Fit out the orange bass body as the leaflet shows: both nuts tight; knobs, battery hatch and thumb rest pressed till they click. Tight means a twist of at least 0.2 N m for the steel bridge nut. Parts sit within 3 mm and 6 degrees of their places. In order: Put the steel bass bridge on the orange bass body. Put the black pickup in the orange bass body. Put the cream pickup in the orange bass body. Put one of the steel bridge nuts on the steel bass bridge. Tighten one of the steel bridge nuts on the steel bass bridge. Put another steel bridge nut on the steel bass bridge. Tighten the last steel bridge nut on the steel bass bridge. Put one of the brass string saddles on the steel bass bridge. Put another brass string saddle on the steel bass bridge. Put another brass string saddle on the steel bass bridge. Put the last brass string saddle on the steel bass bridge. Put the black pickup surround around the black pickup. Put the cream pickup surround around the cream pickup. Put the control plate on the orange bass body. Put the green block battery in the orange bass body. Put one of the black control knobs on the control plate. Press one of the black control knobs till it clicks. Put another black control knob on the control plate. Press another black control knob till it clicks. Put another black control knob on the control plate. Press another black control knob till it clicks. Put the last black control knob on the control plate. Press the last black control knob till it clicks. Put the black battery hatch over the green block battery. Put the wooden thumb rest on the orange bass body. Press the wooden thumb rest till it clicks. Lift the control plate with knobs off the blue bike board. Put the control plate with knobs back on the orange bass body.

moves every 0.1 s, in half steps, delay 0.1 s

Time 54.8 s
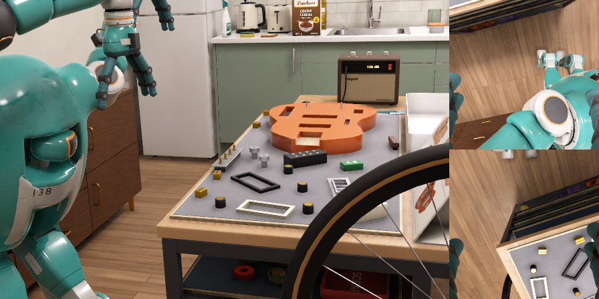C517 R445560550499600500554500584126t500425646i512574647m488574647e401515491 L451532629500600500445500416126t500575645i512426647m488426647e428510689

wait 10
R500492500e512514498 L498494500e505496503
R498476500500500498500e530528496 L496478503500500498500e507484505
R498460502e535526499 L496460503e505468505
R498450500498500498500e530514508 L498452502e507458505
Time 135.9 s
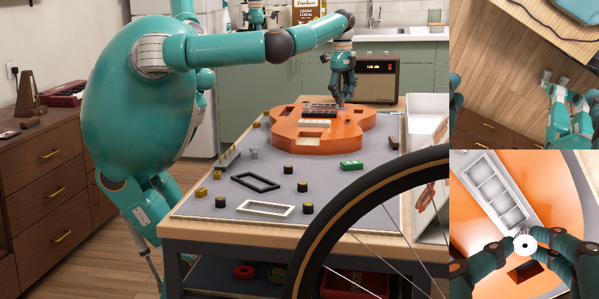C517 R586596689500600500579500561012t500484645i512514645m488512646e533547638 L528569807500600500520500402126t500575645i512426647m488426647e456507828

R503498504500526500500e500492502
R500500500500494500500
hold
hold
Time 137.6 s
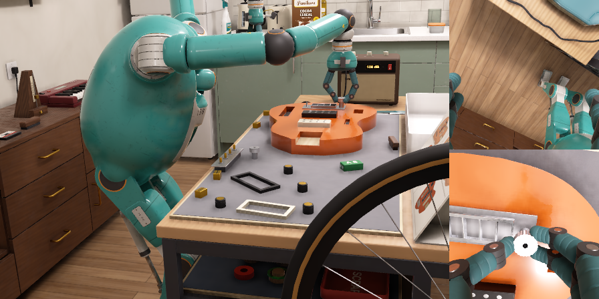C517 R586596689500600500599500488012t500484644i512514645m488513646e533548638 L528569807500600500520500402126t500575645i512426647m488426647e456507828

hold
R502500500500518500500
R502500500500534500500
R502500500500540500500
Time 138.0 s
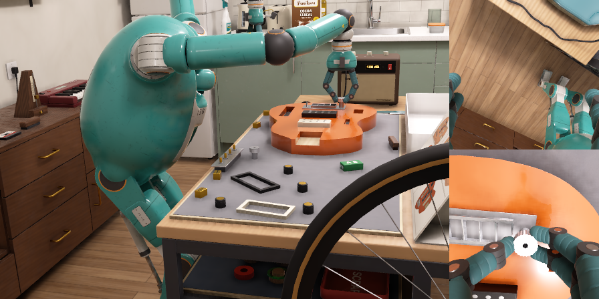C517 R586596689500600500598500480012t500484644i512514645m488513646e533548638 L528569807500600500520500402126t500575645i512426647m488426647e456507828

R502500500500540500500
R502500500500540500500
R502500500500540500500
R502500500500540500500
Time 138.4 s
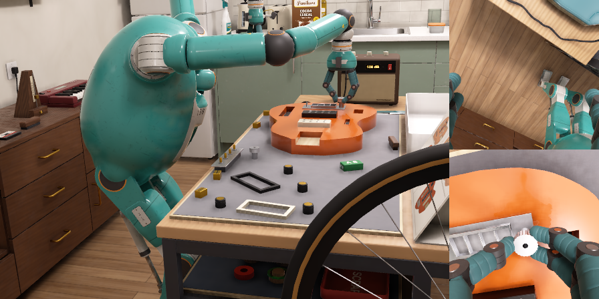C517 R586596689500600500588500453012t500484644i512514645m488513646e533549638 L528569807500600500520500402126t500575645i512426647m488426647e456507828

R502500498500538500500
R502500498500526500500
hold
hold
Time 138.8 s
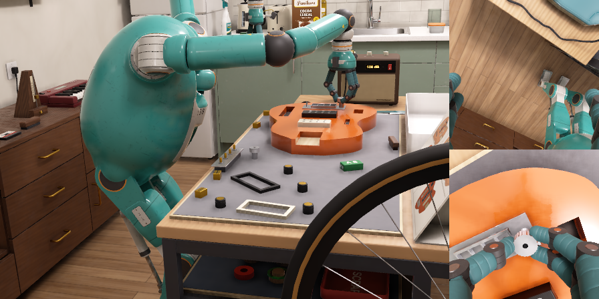C517 R586596689499600500577500436012t500484644i512513645m488513646e533549638 L528569807500600500520500402126t500575645i512426647m488426647e456507828

R502500498500514500500
R502500498500528500500
R502500498500532500500
R502500498500530500500
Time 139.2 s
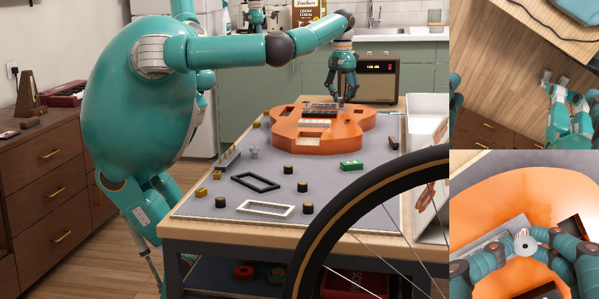C517 R586596689500600500569500427012t500484644i512513645m488513646e533549638 L528569807500600500520500402126t500575645i512426647m488426647e456507828

R502500498500520500500i500477488m500473486
hold
hold
Rt500526486i500482492m500479490
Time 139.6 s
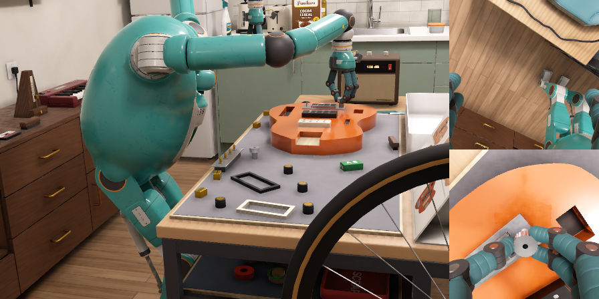C517 R586596689500600500561500421012t500484644i512513645m488514646e533550638 L528569807500600500520500402126t500575645i512426647m488426647e456507828

Rt500509497i500494498m500492498
Rt500499500i500501500m500501500
Rt500498500i500502500m500502500
Rt500498500i500504500m500503500
R500500498t500497500i500504500m500504500
Rt500494500i500509500m500508500
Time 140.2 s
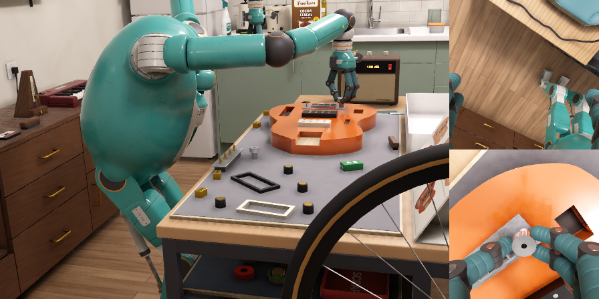C517 R586596689500600500560500420019t500480645i512516646m488516646e533550638 L528569807500600500520500402126t500575645i512426647m488426647e456507828

Rt500493500i500508501
Rt500496500
Rt500499500m500503500
hold
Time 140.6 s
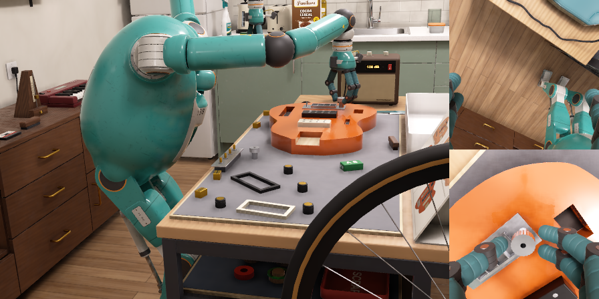C517 R586596689500600500560500420033t500474645i512524646m488523646e533550638 L528569807500600500520500402126t500575645i512426647m488426647e456507828

hold
R500498500
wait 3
R500496500t500499500i500502500m500502500
R497480496
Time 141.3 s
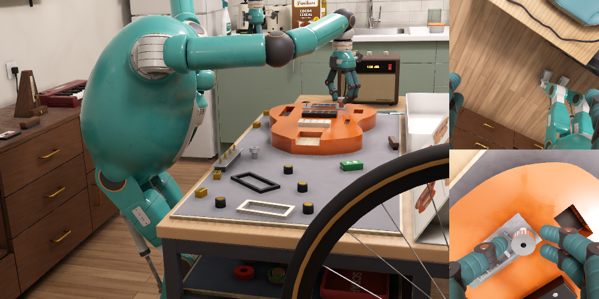C517 R586596689500600500560500420033t500474645i512525646m488525646e533549638 L528569807500600500520500402126t500575645i512426647m488426647e456507828

R487466486500498500500t500498500i500502500m500502500e498478482
R462466457500488500500e490484435
R439472425500476500500i500501500e480486394
R423486406500456500500e465488372
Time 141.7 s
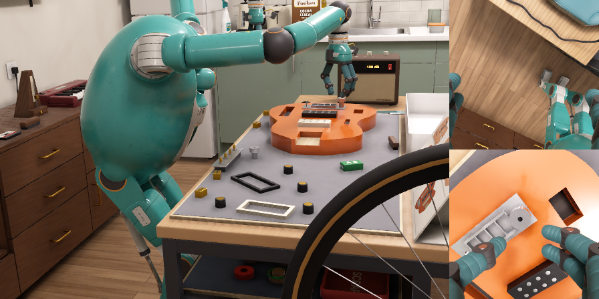C517 R579589681500600500567500426037t500472645i512527647m488526646e531546625 L528569807500600499520499402126t500575645i512426647m488426647e456507828

R416492401500440500500e453490371
R414500402498428502500e442484377
R414502402498422502500e434482387
R414504402498420502500e425490395
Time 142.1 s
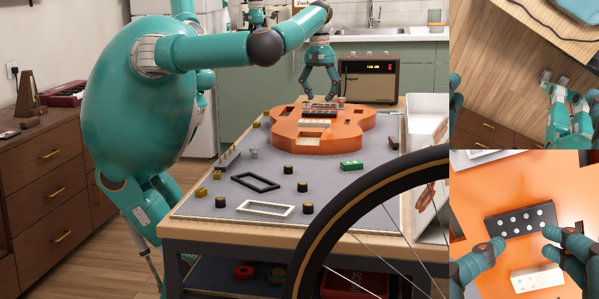C517 R561588660501600500594499467037t500472645i512527647m488527646e519542599 L528569807500600499520499402126t500575645i512426647m488426647e456507828

R414506402498418502500
R416510401498418502500
R416510401498418502500
R416512401498422502500
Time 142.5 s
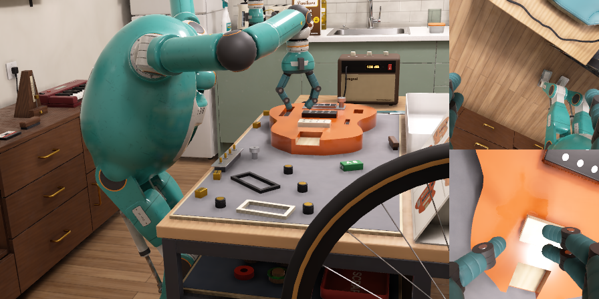C517 R543590639501600500597499526037t500472645i512527647m488527646e499542579 L528569807500600499520499402126t500575645i512426647m488426647e456507828

R414514402498426502500
R416518403498432502500
R419520405500440502500
R422524410500458502500
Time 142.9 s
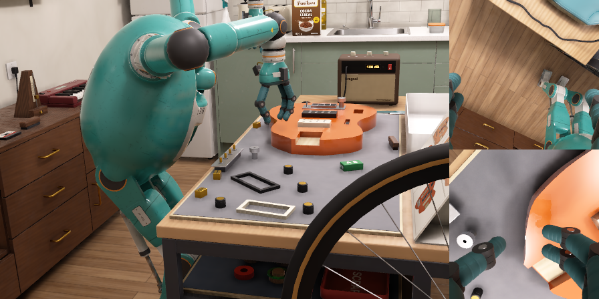C517 R525593618500600500572500569037t500472645i512527647m488527646e470536567 L528569807500600499520499402126t500575645i512426647m488426647e456507828

R428526419498474500500
R449528441498488500500
R470526463
R488518482
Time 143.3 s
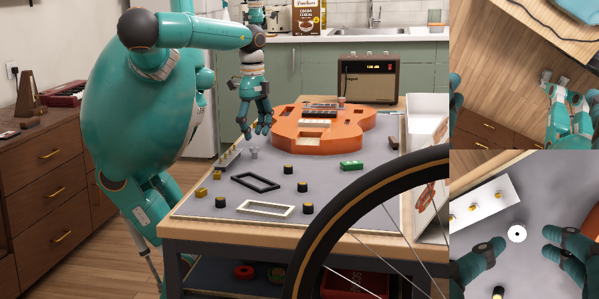C517 R514599605500600500564500577037t500472645i512527647m488527646e450525567 L528569807500600499520499402126t500575645i512426647m488426647e456507828

hold
hold
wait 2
R504516501t500504500i500496500m500497500
R508530500502500500500t500503500i500498500m500498500
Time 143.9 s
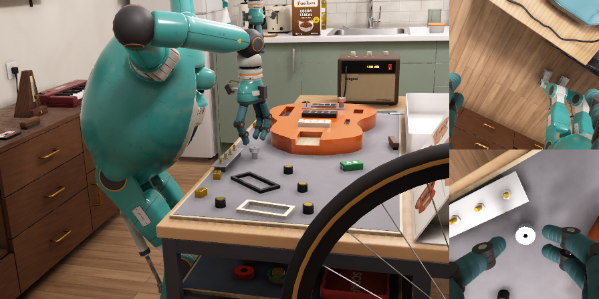C517 R513600604500600499564500577037t500472645i512527647m488527646e450525567 L528569807500600500520500402126t500575645i512426647m488426647e456507828

R506536499i500497500m500498500
R502530498t500504499i500497499m500497499
R500518500t500509497i500493498m500493498
Rt500502500i500498500m500499500
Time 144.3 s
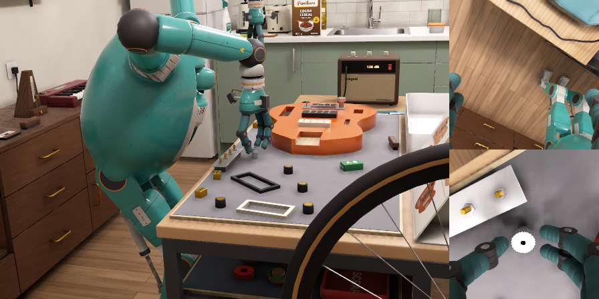C517 R514607604500600500564500577030t500476645i512523646m488523646e452528567 L528569807500600500520500402126t500575645i512426647m488426647e456507828

Rt500498501i500501501m500501501
Rt500500502i500499502m500499502
Rt500503501i500496501m500497501
Ri500495500m500496500
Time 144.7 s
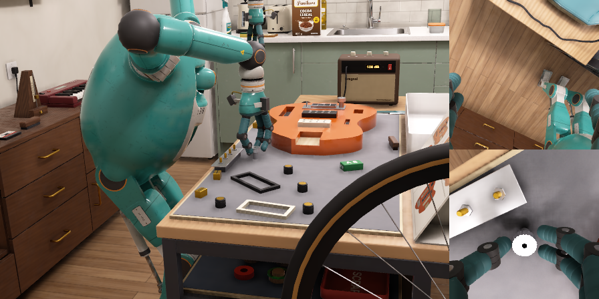C517 R514607604500600500564500577026t500478645i512521647m488522647e452528567 L528569807500600500520500402126t500575645i512426647m488426647e456507828

Rt500505500i500494500m500495500
Rt500505500i500494500m500495500
Rt500501500i500494500m500495500
Rt500502499i500498499m500499499
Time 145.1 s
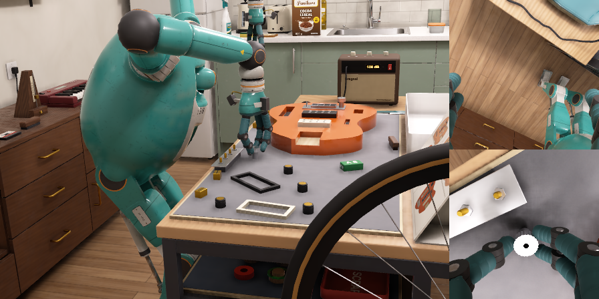C517 R514607604500600500564500577017t500482646i512516648m488517647e452528567 L528569807500600500520500402126t500575645i512426647m488426647e456507828

Rt500507497i500495497m500496498
Rt500514494i500492496m500493497
Rt500516494i500489496m500490497
Ri500489496
